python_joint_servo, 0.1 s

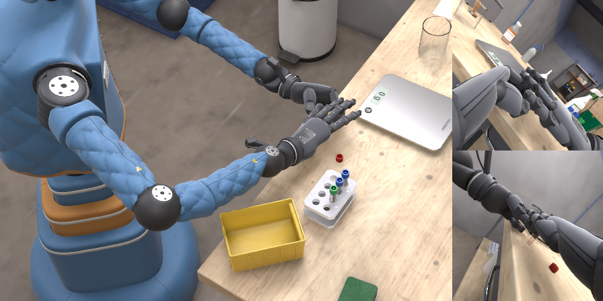R joints 82 63 -97 97 0 -5 81, 637 -276 -3, 48 26 -83, 71 44 55, 31, tips 58 103 74, 33 144 95, 6 157 93, -22 144 97. L joints 67 -14 -71 39 41 4 96, 651 -258 41, 3 -99 -10, -100 -3 -1, 7, tips 17 -34 123, 24 -58 125, 6 -56 125, -14 -43 56. Torso joints 308. Camera 314 -1375 1409, 5 62 -78, 98 -17 -7
right.servo_j([1.440, 1.106, -1.687, 1.694, -0.006, -0.090, 1.414])
right.gripper.move(0.031)
right.move_thumb(0.058, 0.103, 0.074)
right.move_index(0.033, 0.144, 0.095)
right.move_middle(0.006, 0.157, 0.093)
right.move_ring(-0.022, 0.144, 0.097)
left.servo_j([1.163, -0.249, -1.237, 0.674, 0.716, 0.062, 1.682])
left.gripper.move(0.007)
left.move_thumb(0.017, -0.034, 0.123)
left.move_index(0.024, -0.058, 0.125)
left.move_middle(0.006, -0.056, 0.125)
left.move_ring(-0.014, -0.043, 0.056)
torso.move(0.308)

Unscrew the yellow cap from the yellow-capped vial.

right.servo_j([1.544, 1.037, -1.849, 1.484, 0.009, 0.267, 1.395])
right.gripper.move(0.016)
right.move_index(0.033, 0.142, 0.098)
right.move_middle(0.006, 0.149, 0.103)
left.servo_j([1.171, -0.250, -1.256, 0.676, 0.725, 0.066, 1.697])
left.gripper.move(0.000)
left.move_thumb(0.021, -0.062, 0.110)
left.move_index(0.023, -0.040, 0.117)
left.move_middle(0.006, -0.039, 0.116)
left.move_ring(-0.013, -0.043, 0.056)
torso.move(0.307)
